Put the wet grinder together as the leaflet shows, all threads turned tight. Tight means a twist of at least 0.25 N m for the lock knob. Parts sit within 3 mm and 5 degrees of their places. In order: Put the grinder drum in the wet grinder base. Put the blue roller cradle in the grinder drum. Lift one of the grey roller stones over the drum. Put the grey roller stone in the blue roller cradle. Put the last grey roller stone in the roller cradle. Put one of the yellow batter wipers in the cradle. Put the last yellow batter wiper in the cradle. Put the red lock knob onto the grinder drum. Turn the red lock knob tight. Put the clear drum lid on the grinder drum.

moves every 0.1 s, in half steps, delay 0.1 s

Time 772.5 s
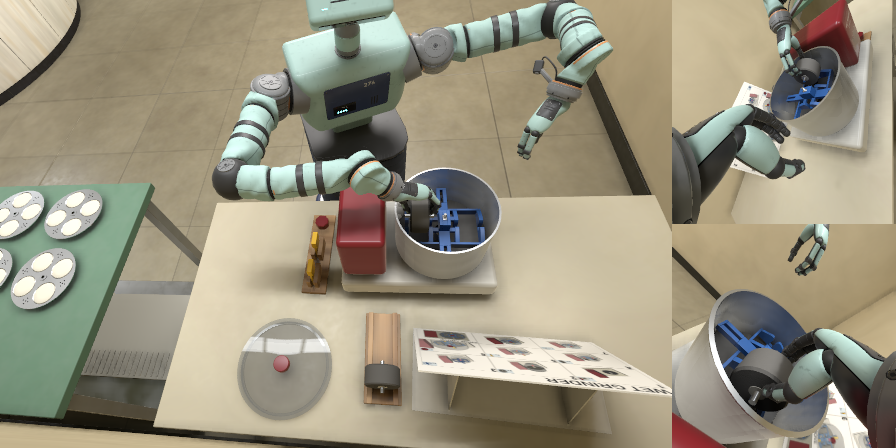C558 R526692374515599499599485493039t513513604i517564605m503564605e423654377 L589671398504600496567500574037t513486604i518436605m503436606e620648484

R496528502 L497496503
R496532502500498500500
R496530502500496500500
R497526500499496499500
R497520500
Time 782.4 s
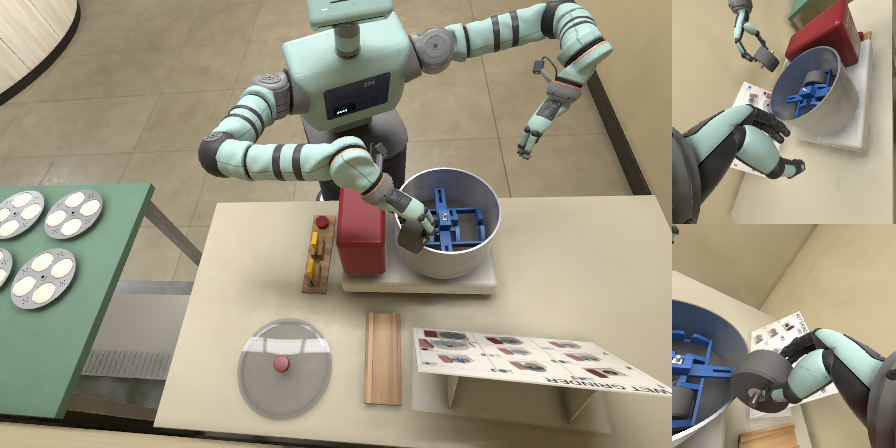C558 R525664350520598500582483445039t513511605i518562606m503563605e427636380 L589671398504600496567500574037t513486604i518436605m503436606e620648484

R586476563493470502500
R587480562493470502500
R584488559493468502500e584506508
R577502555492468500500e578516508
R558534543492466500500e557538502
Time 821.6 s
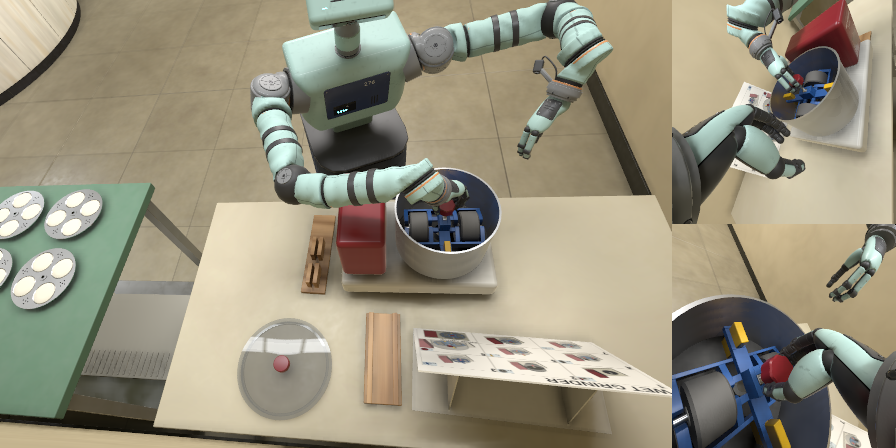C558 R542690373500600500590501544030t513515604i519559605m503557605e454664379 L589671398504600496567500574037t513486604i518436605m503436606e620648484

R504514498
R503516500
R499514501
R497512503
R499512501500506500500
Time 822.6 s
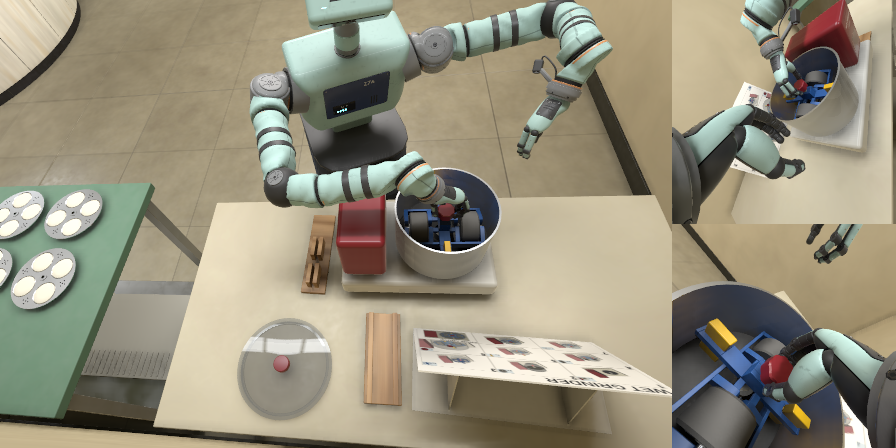C558 R542695372499600500599501488030t513514605i519558605m503556604e447662377 L589671398504600496567500575037t513486604i518436605m503436606e620648483

R499500499500582500500
R499500499499582499500
R497500497499576499500
R499500499499548499500
hold
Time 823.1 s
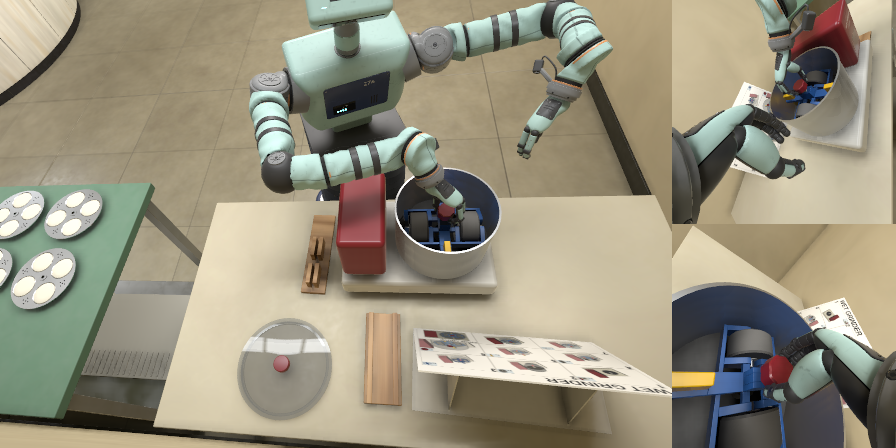C558 R542695372500600500570500429030t511513604i519557605m503556604e451652379 L589671398504600496567500574037t513486604i518436605m503436606e620648483

Rt506532490m502492497
hold
Rt505524494i498485495m501494498
R499498501t501509499i499495499m499498499
R498498506500494500500t499500500i500501500m499500500
R498498506501454501500t499499500i500501500m499501500
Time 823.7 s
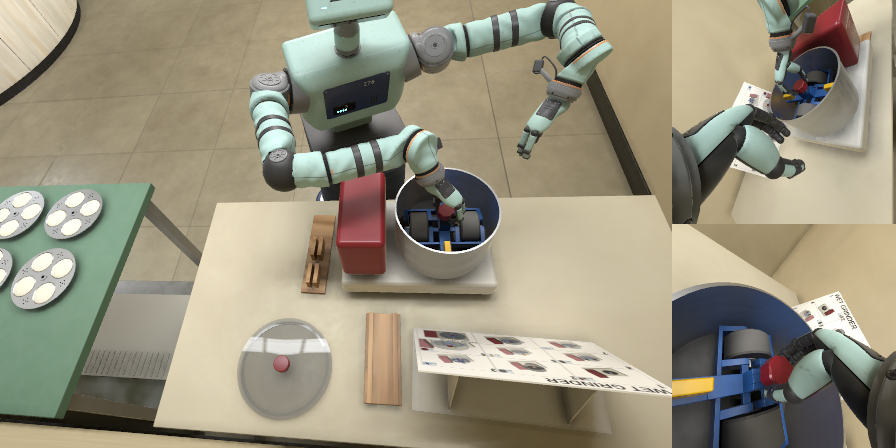C558 R542695372500600499570500429032t511513604i519558605m504556605e451652379 L589671398504600496567500574037t513486604i518436605m503436606e620648483

R496498504501412501500t500498500i500501500m500502500
R493498505500394500500t500498500i500502500m500502500
R495496503500392500500t500496500i500506500m500507500
R496496502501392499500t501493500i499512500m500513500
R501498501501398499500t502496500i499512499m501515499
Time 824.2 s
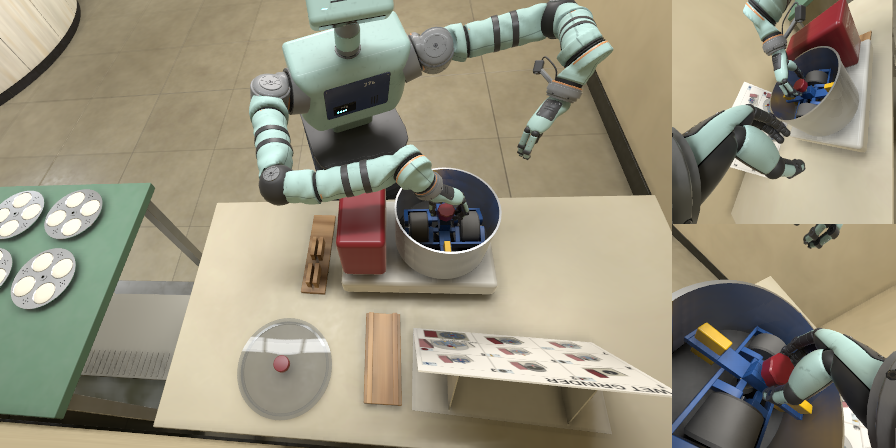C558 R542695373499600499599501516045t511508604i519566605m503565605e449664378 L589671398504600496567500574037t513486604i518436605m503436606e620648484

R528496498501436499500m501509500
R549496499501478499500i499502500m500502500
R520496531t501501500i499498501
R475496564
R441496554t509509501
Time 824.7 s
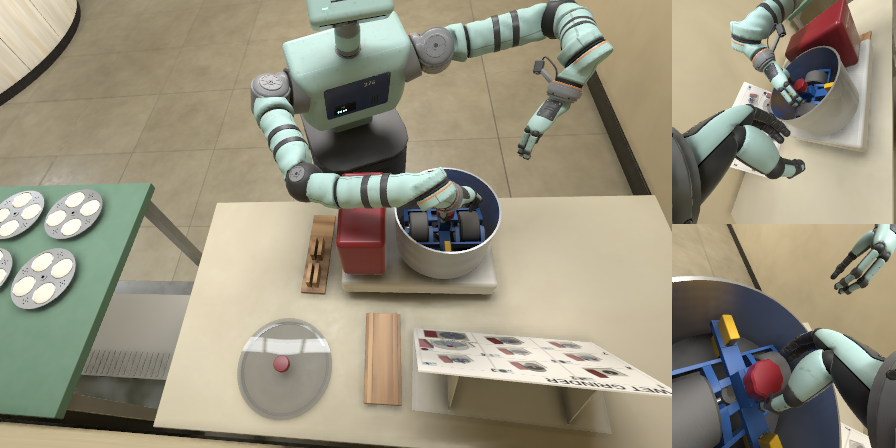C558 R545695377500600500590500544063t504497603i518572606m503573605e455666380 L589671397504600497567500574037t513486604i518436605m503436606e620648483

R429494520t511513501
R446496465t504506500
R477500426t500501500
R521502425t499498500m500499500
R553500440m498488500
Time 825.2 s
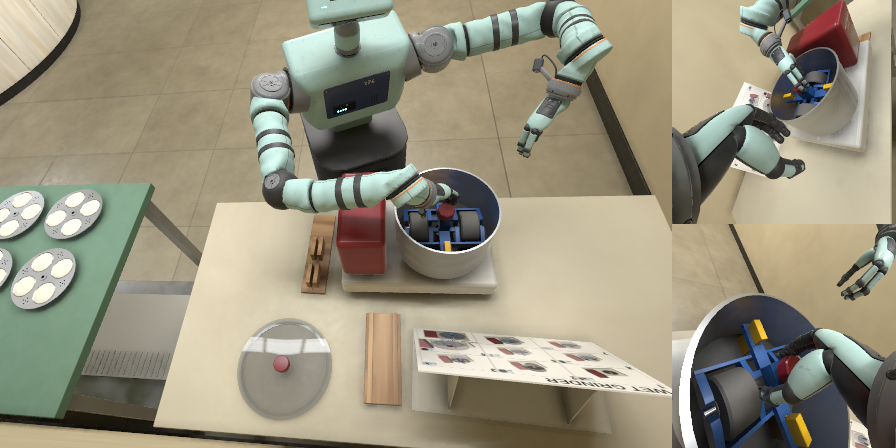C558 R537695372500600501589499545060t514508604i520579605m505583605e451667379 L589671399504600496567500575037t513486604i518436605m503436606e620648484

R560498489i497490500m500491500
R552496544m500498500
R514494574i500499500
R473494581i500501500
R439494556m500501500
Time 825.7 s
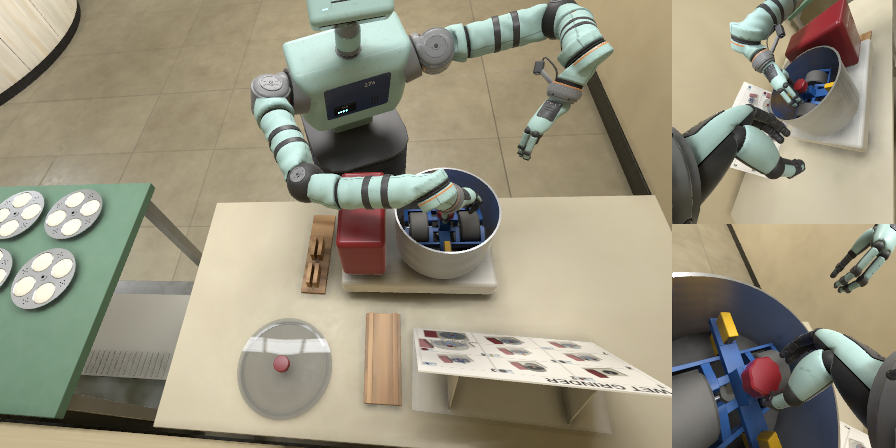C558 R547696375500600500590501544059t501500603i517571605m503571605e455666380 L589671398504600496567500574037t513486604i518436605m503436606e620648483

R428494521t513510502
R446496465
R477498426t501501500
R523500424t499500500
R555500439m498489500
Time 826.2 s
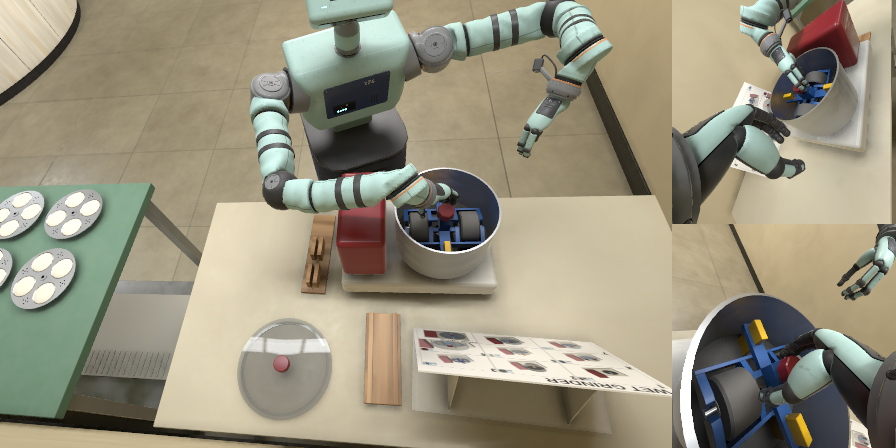C558 R538695370500600501589500545060t514507604i520581605m504578605e451667379 L590671399504600496567500575037t513486604i518436605m503436606e620648484

R560498489i498490501m499491500
R552496544m500498500
R514494574i500499500e494498498
R473494581
R438494555t510506501i500501500m500501500
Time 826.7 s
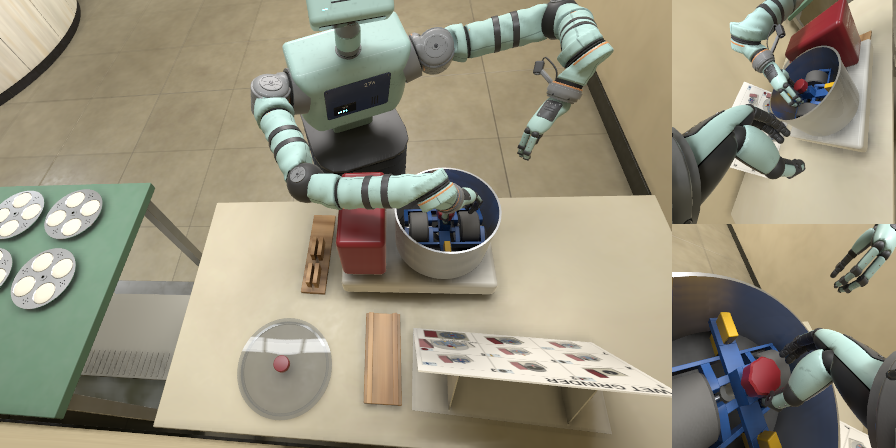C558 R546696375499600500590501544059t501499603i518571605m504571605e455666379 L589671398504600496567500574037t513486604i518436605m503436606e620648483

R427494518t513511502
R447496463t504505500
R477498426t500501500
R521500425
R549500442m498488499
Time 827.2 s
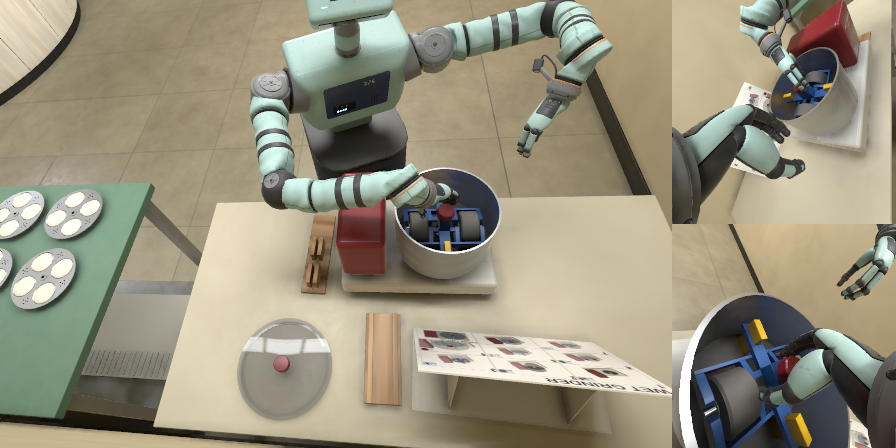C558 R537695372500600501589499545061t514508604i520580605m506583606e451666378 L589671399504600496567500575037t513486604i518436605m503436606e620648484

R529498494i497489501m498491499
R500496548m499498500
R490494547i500499500
R494494522
Rm500501500
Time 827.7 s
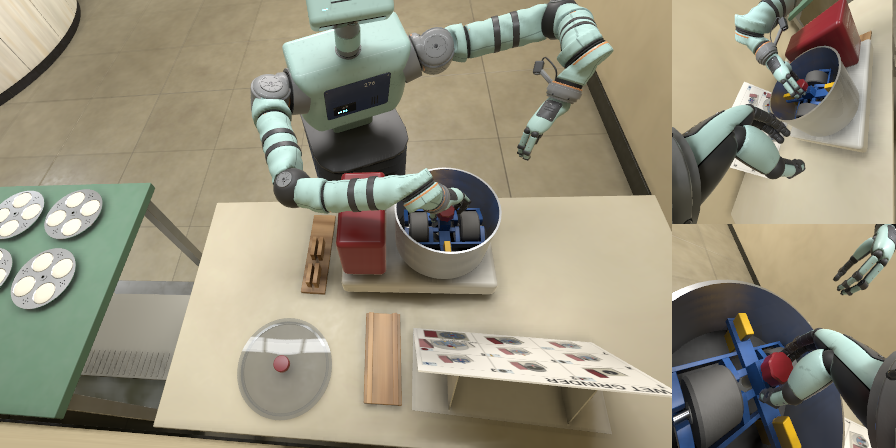C558 R541695373500600500590500544052t513507604i517571606m503571605e453666379 L589671398504600496567500574037t513486604i518436605m503436606e620648484

hold
hold
hold
R495494503
R495496503
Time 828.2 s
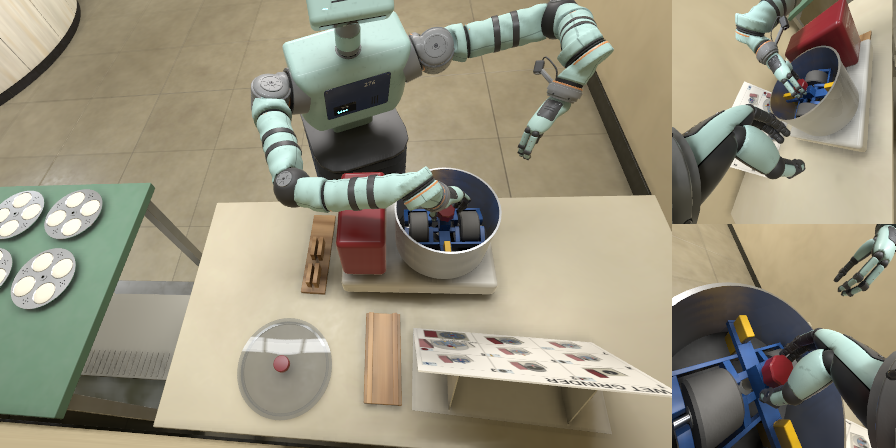C558 R542695373500600500590500544052t513507604i518572605m503572605e453666379 L589671398504600496567500574037t513486604i518436605m503436606e620648484

R496496502
hold
hold
R496498502
R513498498
R546496490
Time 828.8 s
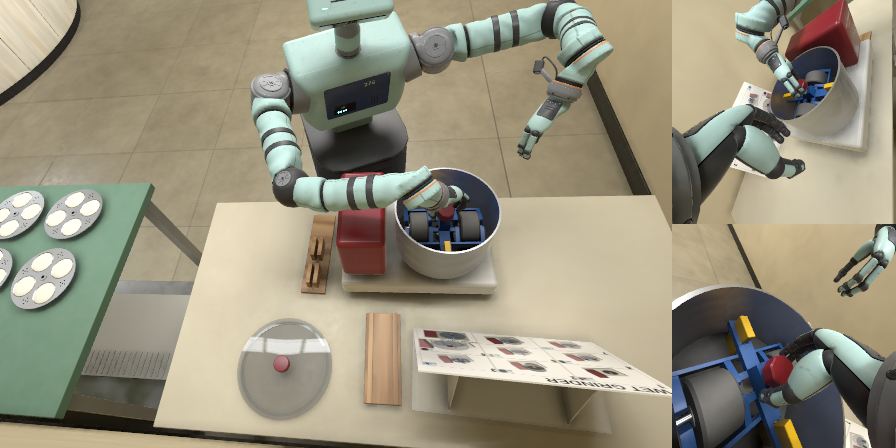C558 R543695373500600500590500544052t513507604i518572605m503572605e454666379 L589671398504600496567500574037t513486604i518436605m503436606e620648484

R542496510
R499496552
R457496561
R430494539t510511501
R433494491t506510501
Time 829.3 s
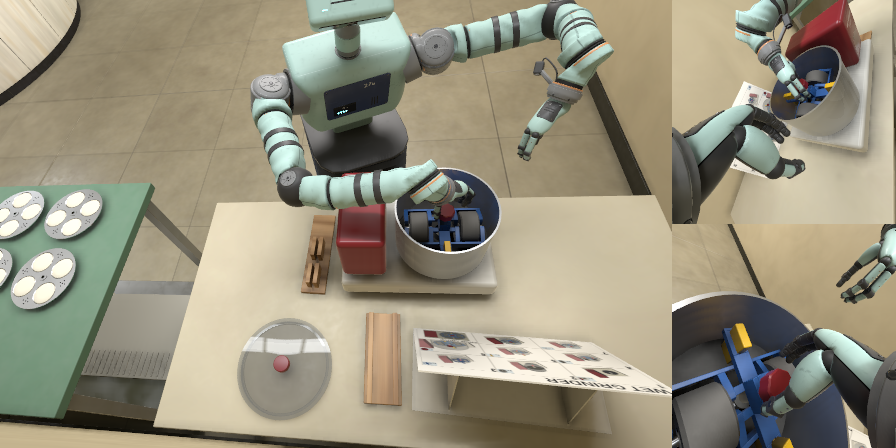C558 R541695379500600500590500544056t511503604i518572605m503572605e449667378 L589671398504600496567500574037t513486604i518436605m503436606e620648484

R458498441t502502500
R498500424t500499500
R543500428t499498500m498491500
R561500458m498485500
R561500519i498491500m499494500
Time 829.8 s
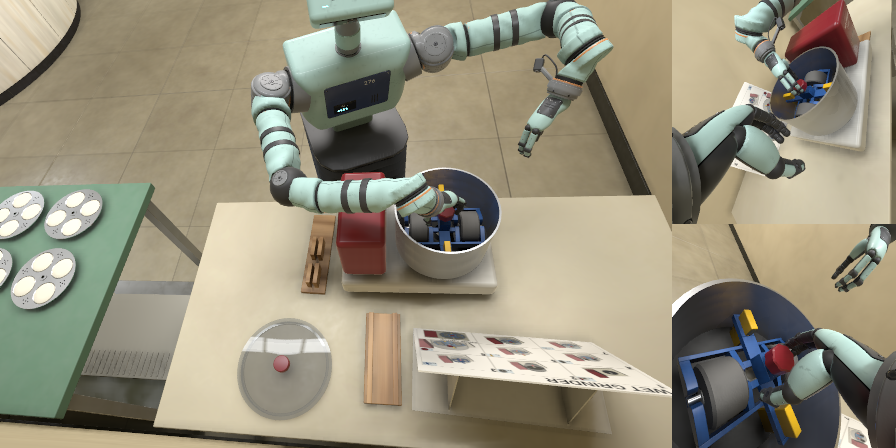C558 R542695366500600501590500544055t513507604i518575605m504574605e458665380 L590671398504600496567500575037t513486604i518436605m503436606e620649483

R535494563i500498500m500499500
R492492584m500501500e470500489
R453494571i500501500
R429492538t512509502m500501500
R434496487t507508501
